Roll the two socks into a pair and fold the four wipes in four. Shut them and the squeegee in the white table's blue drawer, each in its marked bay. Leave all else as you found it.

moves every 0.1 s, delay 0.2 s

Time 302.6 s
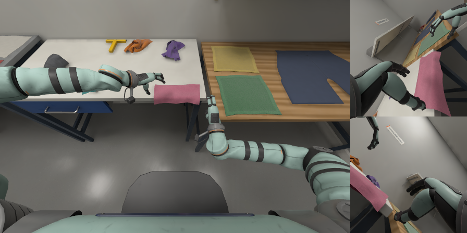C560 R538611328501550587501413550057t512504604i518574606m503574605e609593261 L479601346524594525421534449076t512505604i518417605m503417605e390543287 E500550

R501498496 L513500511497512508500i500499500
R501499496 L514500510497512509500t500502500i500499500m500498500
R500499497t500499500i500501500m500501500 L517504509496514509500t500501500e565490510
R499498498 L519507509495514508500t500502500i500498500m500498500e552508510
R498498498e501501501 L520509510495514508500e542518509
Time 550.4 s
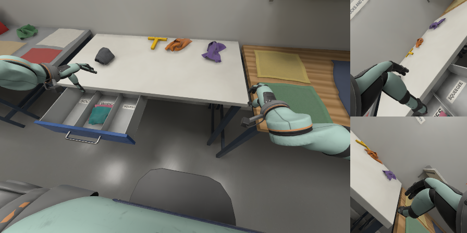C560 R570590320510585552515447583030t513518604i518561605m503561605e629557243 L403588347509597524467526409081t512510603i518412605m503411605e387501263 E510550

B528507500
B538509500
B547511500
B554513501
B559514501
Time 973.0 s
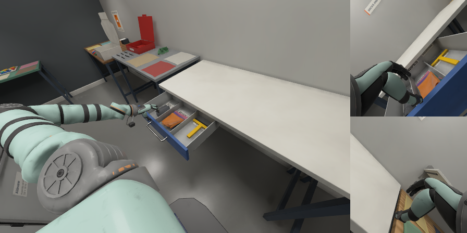C546 R624592260540585534564447555052t513507604i517571605m504571605e610552161 L452617368528594521426535443052t513494605i518429605m504430605e386543299 E550540

Lt500501500i500501500m500501500
L499498498501500499500t500495500i500504500m500503500
L496498496502500498500t500500499i500498500m500500499
L493499493503500497500t500499500i500501500m500502500
L491499489504499495500t500499500i500502500
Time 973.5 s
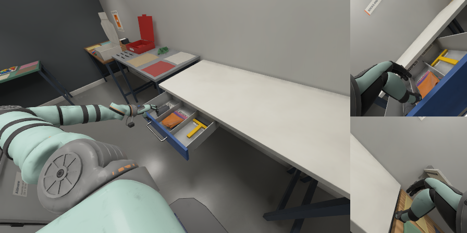C546 R624592260540585534564447555052t513507604i517571605m504571605e610552161 L452617368528593522426536443045t513490605i518433605m504432605e386544298 E550540

L490500488505499494500t500493500i500506500m500503500
L489501488505499494500t500496500i500503500m500503500
L489502488505499494500t500494499i500503499e495519476
L491502489505499494500t500499500i500502500m500502500
L492503491505499493500t500499500m500501500
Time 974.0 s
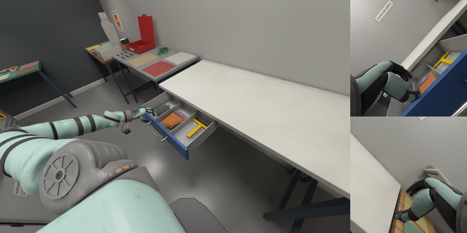C546 R624592260540585534564447555052t513507604i517571605m504571605e610552161 L448618363536589529431546445036t513485605i518437605m504435605e381553286 E550540

L493504492505499493500t500493499i500505499m500502499
L494505492505499494500t500496500i500504500m500505500
L496505493505499494500t500496500i500504500
L497506495505499494500t500498501i500503501m500504501
L499508496506499493500t500497500i500504500m500505500
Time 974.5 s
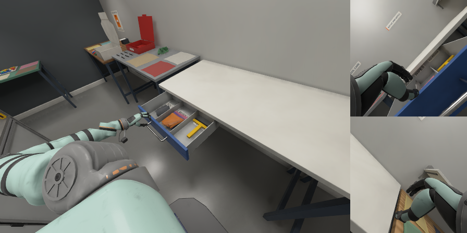C546 R624592260540585534564447555052t513507604i517571605m504571605e610552161 L444620358546580538438560449026t513479604i518442605m504439605e381565274 E550540

L500510497507499493500t500496500i500505500m500505500
L500514497507500493500t500495500i500505500m500505500
L500517497506500492500i500505500m500505500
L500518498506500492500t500496500i500505500m500505500
L500517498507500493500t500495500m500505500
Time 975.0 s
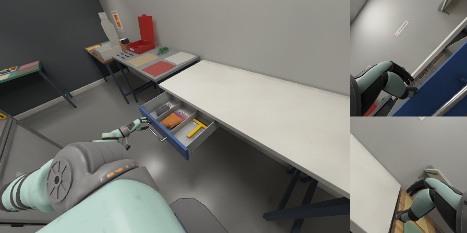C546 R624592260540585534564447555052t513507604i517571605m504571605e610552161 L444626357555568548448573456015t513475604i517448605m504446605e385580267 E550540

L501514500505500494500t500495499i500504499m500502499
L503511502503500496500t499499500i500501500m500502500
L507508505502500498500t499499500
L510506508502500498500i500499500
L509504507
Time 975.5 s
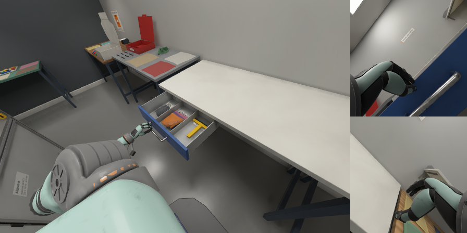C546 R624592260540585534564447555052t513507604i517571605m504571605e610552161 L445635357563556554458583464004t513469604i517454605m504452605e393594266 E550540

L506502505
hold
hold
L500498499
hold
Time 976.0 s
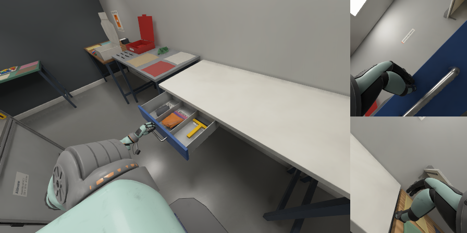C546 R624592260540585534564447555052t513507604i517571605m504571605e610552161 L449637361564554555459584465004t512469604i517453605m504453605e396598269 E550540

hold
hold
L500499500
L499499501
hold
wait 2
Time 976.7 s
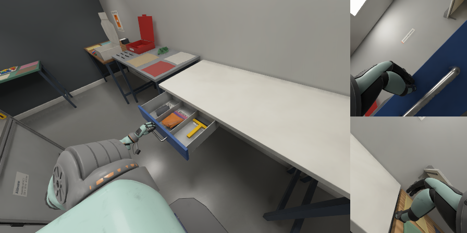C546 R624592260540585534564447555052t513507604i517571605m504571605e610552161 L449637361564554555459584465003t512469604i517453605m504453605e396598270 E550540

L501499500501500499500
L502499500
L503499502501500499500
L504499504501500498500
L506499505501500498500
L508499506502500499500
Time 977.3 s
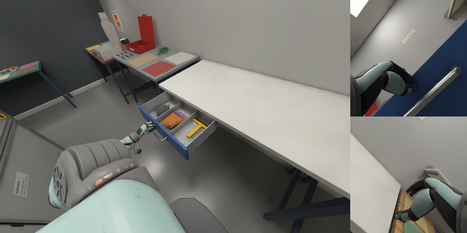C546 R624592260540585534564447555052t513507604i517571605m504571605e610552161 L450637362565552555461585466003t512469604i517453605m504453605e397599270 E550540

L510500508502500499500
L513500510501500498500i500498501m500497501
L515500512501500498500i501497501
L517500514502500498500m499496501
L517500514502500498500
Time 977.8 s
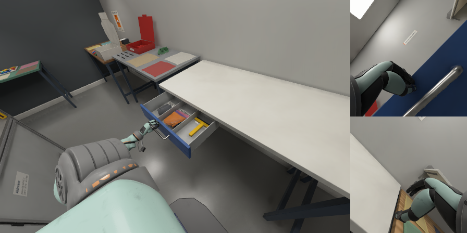C546 R624592260540585534564447555052t513507604i517571605m504571605e611552161 L455638366567548557464588468002t512469604i517455604m504454604e400603274 E550540

L517499514502500498500i500496502
L518499515i500496502m500496502
L518499515i500495502
L519498516
L519498517i500495501
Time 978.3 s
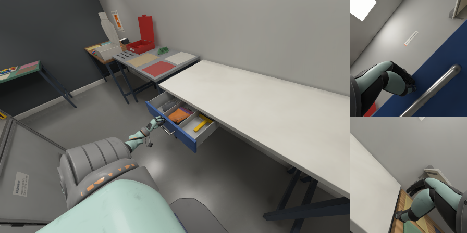C546 R624592260540585534564447555052t513507604i517571605m504571605e611552161 L464638374568544558467590471003t512469604i518454605m503453605e406607281 E550540

L520498517i500494501m500497502
L520499517501500500500
L521499517i501494502
L521498518
L521498518
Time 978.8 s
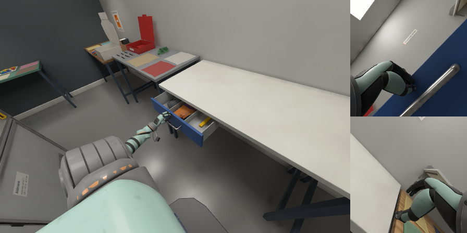C546 R624592260540585534564447555052t513507604i517571605m504571605e610552161 L474638383568544558467590472004t512469604i517452605m503452605e412610289 E550540

L521498517500499499500
L520498516
L518498515
L517498514
L516498513m500498500
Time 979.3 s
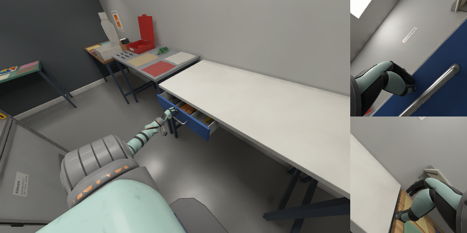C546 R624592260540585534564447555052t513507604i517571605m504571605e610552161 L484638392568543559468590472004t512469604i518453606m503452606e421613298 E550540

L514498511i500495501
L512498510
L511498509501500500500m500499500
L510499508
L509499507m500499501
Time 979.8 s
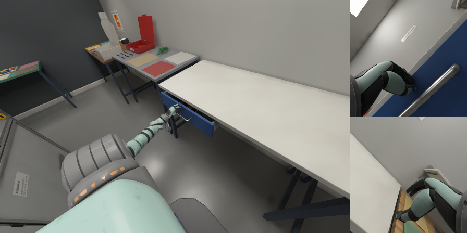C546 R624592260540585534564447555052t513507604i517571605m504571605e610552161 L491638398568543559468590472004t512469604i518453605m504451605e428613305 E550540

L508498506
L508498506m500500501
L507498506
L506498505
L505499504
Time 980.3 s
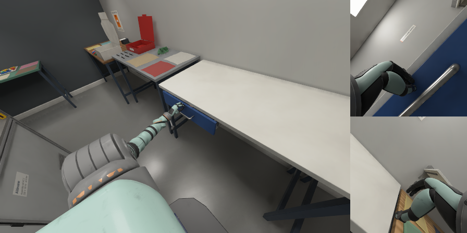C546 R624592260540585534564447555052t513507604i517571605m504571605e610552161 L496638401569542559468591472004t512469604i518453605m504452606e432613308 E550540

L504499503
Lm499500500
hold
hold
hold
hold
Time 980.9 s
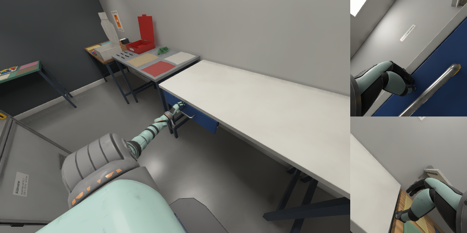C546 R624592260540585534564447555052t513507604i517571605m504571605e610552161 L497638403569542559468591472004t512469604i518452605m503452606e434613310 E550540

L502498501m500500499
L504498502
L504499503i501495501m501500500
L504499503
hold
Li501495502
hold
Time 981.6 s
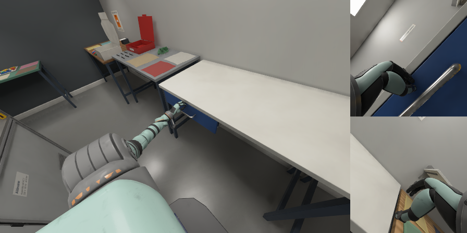C546 R624592260540585534564447555052t513507604i517571605m504571605e610552161 L498638404569542559468591472004t512469604i518453605m503452605e436612311 E550540

hold
L503499501
L504499502
Li500495501
hold
Lm500498501
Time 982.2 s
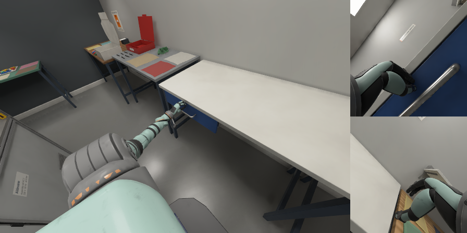C546 R624592260540585534564447555052t513507604i517571605m504571605e610552161 L499638404568542559468591472003t512469604i518453605m504454605e436612312 E550540

hold
L502498501i500495502m500497501
L503498502
L505499503m499496501
hold
Lm499494502
hold
L504499503i501493502m500493503
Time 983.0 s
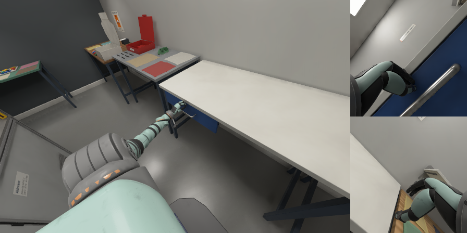C545 R624592260540585535564447555052t513507604i517571605m504571605e611552162 L500638405569542559468591472002t512469604i517454605m503455604e437612313 E550540

Li501492502
L502499501m500492503
L499498498
L495497495i500492502
Rt500499500i500501500m500501500 L491495491t500502500i500492501m500492502
L488494488i500498500m500495501
Rt500498500i500502500m500502500 L486494486499500501500t500503500i500502499m500501499
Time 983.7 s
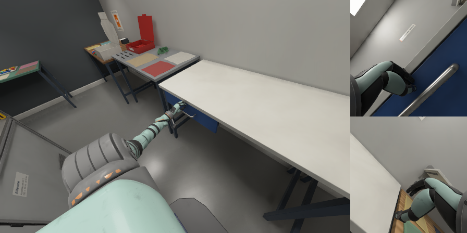C546 R624592260540585534564447555052t513507604i517571605m504571605e610552161 L498638403568543559468590472007t512469605i518448607m503450606e435612310 E550540

L485494486t500503500i500503499m500502498
Rt500498500i500502500m500502500 L485494485499501501500
Rt500498500i500502500m500502500 L487493485498501502500t501504500i500498499m500498499
L488492486t501503500i500498499m500499500
Rt500498500i500502500m500502500 L488492487499500501500t500505500i500495500m500496500
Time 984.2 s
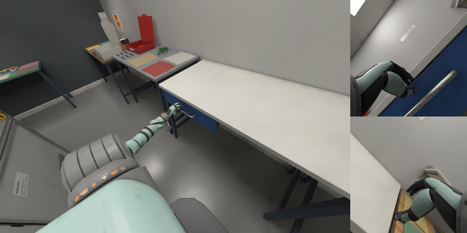C546 R624592260540585534564447555056t513505604i517573605m504573605e610552161 L490636396568545558466589471012t512472604i518448606m503448605e425612304 E550540

Rt500498500m500502500 L490493488498500502500t500503500i500498500m500498500
Rt500497500i500502500m500503500 L492493489498500503500t500505500i500495500m500494500
Rm500502500 L492492489498500502500t500502500i500498500m500498500
Rt500497500i500503500m500502500 L493492489498500502500t500506500i500494500m500494500
Rm500502500 L494492489498500502500t500502500i500498500m500498500
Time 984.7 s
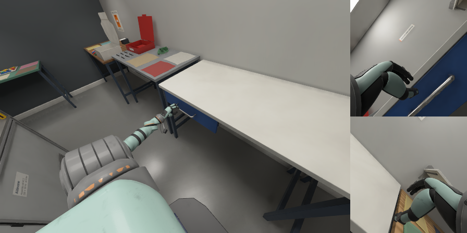C546 R624592260540585534564447555061t513502604i518576605m504577605e610552161 L485633390566550557462587467022t513478605i518444605m503444605e415609297 E550540

Rt500498500i500502500m500502500 L494491489498500503500t500506500i500494500m500494500
Rt500498500i500502500m500502500 L494491490498501503500t500502500i500498500m500498500
Rt500498500i500502500m500502500 L495492490498501502500t500507500i500494500m500494500
Rt500498500i500502500m500502500 L496492490498500502500t500502500i500499500m500499500
Ri500502500m500502500 L496492491498500502500t500507500i500494500m500494500
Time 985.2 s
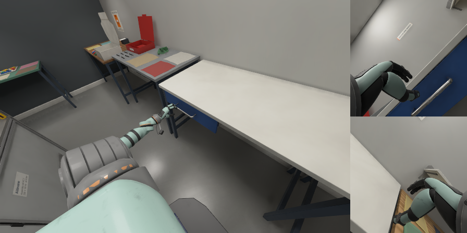C546 R624592260540585534564447555068t513499604i518579605m504579605e610552161 L481629384563556554458583464034t512484605i518437605m503437605e407605293 E550540

Rt500498500i500502500m500502500 L496492491498500502500t500502500i500498500m500498500
Ri500502500m500502500 L496492492498500503500t500507500i500493500m500493500
Rt500498500m500502500 L497492492498500502500t500502500i500498500m500498500
Ri500501500m500502500 L498493492498500502500t500506500i500494500m500494500
Rt500498500i500502500m500502500 L498493492t501502500i500498500m500498500
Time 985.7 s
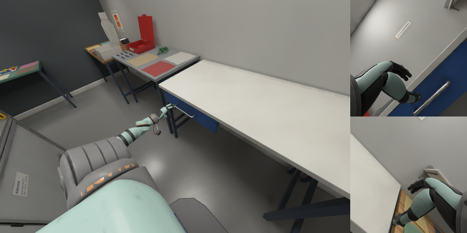C546 R624592260540585534564447555074t512496604i518583605m504582605e610552161 L479626380560561552454579460045t512490605i518432605m503431605e401600291 E550540

L497493492499500501500t501507500i500493500m500493500
Rt500498500m500502500 L497493493499500502500t500503500i500498500m500498500
Ri500501500 L497493493499501502500t500507500i500493500m500493500
Rt500498500i500501500m500502500 L498493493499501501500t500503500i500497500m500497500
Ri500501500 L498493493499500501500t500507500i500493500m500493500
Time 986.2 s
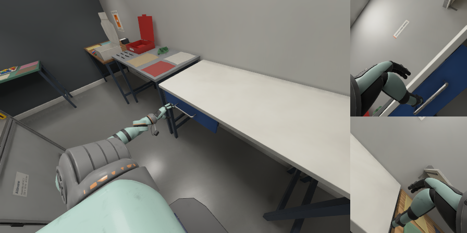C546 R624592260540585534564447555080t512493604i518586605m504585605e610552161 L478623376558564550451576458059t513496605i518424606m503424605e397595289 E550540

Ri500501500m500502500 L498493493499500501500t500503500i500497500m500497500
Rm500502500 L499493493498500501500t500506500i500494500m500494500
Rt501498499i500502499m500502500 L499493494498500502500i500497500
L499493495499500502500t500506499i500495499m500494500
L499494495499500501500t500503499i499498499
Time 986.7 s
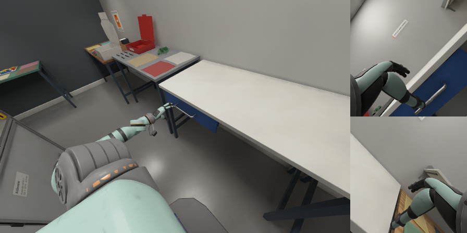C546 R624592260540585534564447555081t512491604i518587605m504588605e610552161 L477620372556567548449574456074t513504605i518417606m503418605e394591288 E550540

Rt500499500m500501500 L499495496499500501500t500504499i499497499m500496500
L500496497i500498499
L500497498
hold
hold
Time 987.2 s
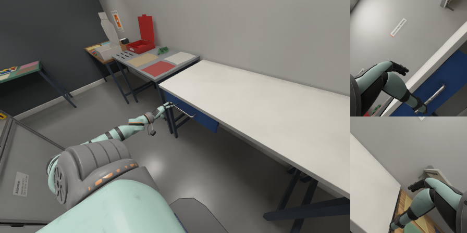C546 R624592260540585534564447555081t513489603i518586605m504589605e610552161 L476618370554570547447572454081t513510603i518411604m503411606e392588288 E550540

hold
hold
R500499498
R501499498
hold
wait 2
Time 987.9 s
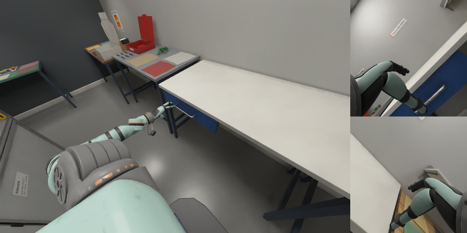C546 R624592260540585534564447555081t513489603i518586605m504589605e610552161 L476618370555570547447572454081t513511603i518414605m503410606e392588288 E550540

hold
hold
hold
hold
hold
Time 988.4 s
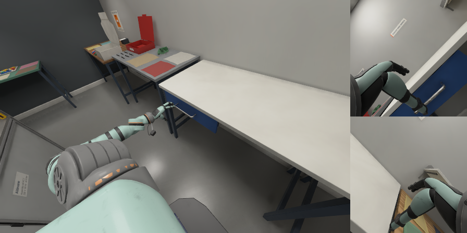C546 R625592260540585534564447555081t513489603i518586605m504589605e610552161 L476618370555570547447572454081t513511603i518414605m503410606e392588288 E550540

hold
hold
hold
hold
hold
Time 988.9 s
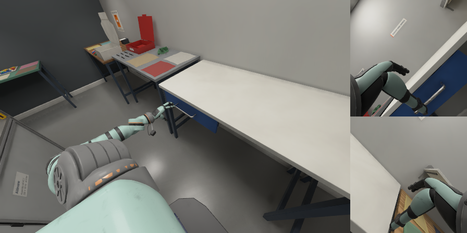C546 R625592260540585534564447555081t513489603i518586605m504589605e610552161 L476618370555570547447572454081t513511603i518414605m503410606e392588288 E550540

done
